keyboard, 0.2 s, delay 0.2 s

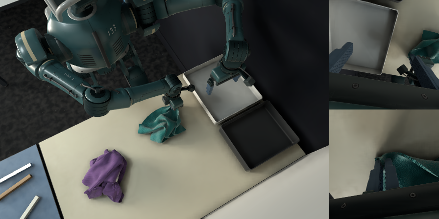R 13 1031 467, 1 100 -1, 47 -1 -88, 6. L 202 808 452, 0 100 0, -88 0 -47, 110. Base. Camera 1807, -2 92 40, 100 2 0

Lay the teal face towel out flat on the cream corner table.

R> a5 r8 w5 q1 L> a6 f4 s5 e7 x24
